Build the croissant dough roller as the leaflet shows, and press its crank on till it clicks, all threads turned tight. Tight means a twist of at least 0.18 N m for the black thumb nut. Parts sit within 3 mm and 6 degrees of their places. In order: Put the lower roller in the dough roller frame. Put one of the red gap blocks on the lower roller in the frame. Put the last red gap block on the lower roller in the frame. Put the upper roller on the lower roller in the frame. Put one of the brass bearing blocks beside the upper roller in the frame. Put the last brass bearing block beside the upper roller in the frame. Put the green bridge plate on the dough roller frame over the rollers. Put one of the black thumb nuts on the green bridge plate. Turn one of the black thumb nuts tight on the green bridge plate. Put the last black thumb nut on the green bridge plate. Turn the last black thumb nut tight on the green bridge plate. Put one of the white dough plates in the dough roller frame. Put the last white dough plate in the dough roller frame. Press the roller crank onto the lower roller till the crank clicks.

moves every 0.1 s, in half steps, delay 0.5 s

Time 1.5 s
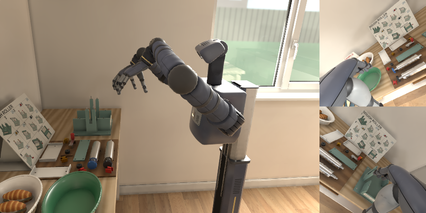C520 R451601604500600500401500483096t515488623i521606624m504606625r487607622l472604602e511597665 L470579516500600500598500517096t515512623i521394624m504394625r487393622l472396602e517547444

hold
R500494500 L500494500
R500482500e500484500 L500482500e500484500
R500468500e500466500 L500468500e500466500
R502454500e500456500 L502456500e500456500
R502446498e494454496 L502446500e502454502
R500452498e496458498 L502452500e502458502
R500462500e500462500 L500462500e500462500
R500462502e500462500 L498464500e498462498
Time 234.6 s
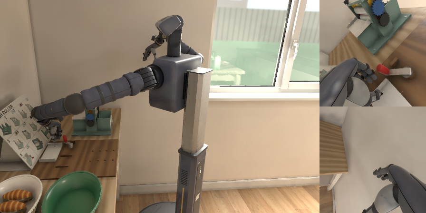C520 R485578710500600500419500558096t515488623i521606624m504606625r487607622l472604602e571574710 L358672567500600500488500401022t515472624i521434625m504435626r487435622l472433609e411594502

Lt500496500i500505500m500505500r500505500l500505500
Li500505500m500505500l500505500
Lt500496500i500499500m500504500
Lt500498500i500498500
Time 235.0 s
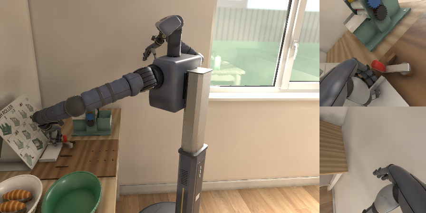C520 R485578710500600500419500558096t515488623i521606624m504606625r487607622l472604602e571574710 L358676567500600500488500401012t515468624i521440625m504442625r487443622l472440609e411595503

Lt501485495i499509497m500503498r500503500l501503500
Lt504468484i499520492m500508495
L500498500t506457472i498526487m501513492
L500482500t506459473r501505497l500501500
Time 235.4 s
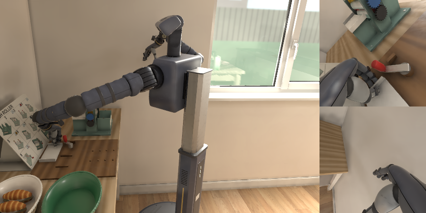C520 R485578710500600500419500558096t515488623i521606624m504606625r487607622l472604602e571574710 L358676567500600500488500401003t515464624i521444626m504448625r487448622l472446609e411595503

L500462500t505458473i493525487m502514492r502509495l500502500
L502434500i496527486m504514492
L504412502i497528485r501504498e501460478
L505402509e503456478
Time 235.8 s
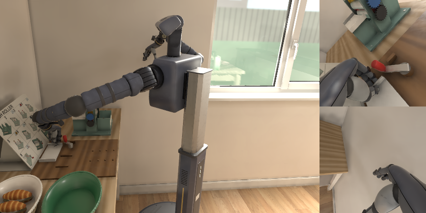C520 R485578710500600500419500558096t515488623i521606624m504606625r487607622l472604602e571574710 L358676567500600500488500401000t517461624i525446625m504448625r487450623l473449609e411595503

L510402515e502460482
L523414537
L537428559498502498500
L545438570t503459473i498529484m502512493r500501500
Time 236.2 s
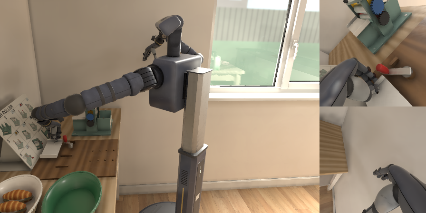C520 R485578710500600500419500558096t515488623i521606624m504606625r487607622l472604602e571574710 L358665567499600500488500401000t518460623i522444626m504450624r488454620l473451609e412589499

L547440575500500500500
L547438575
L545438572
L545438572
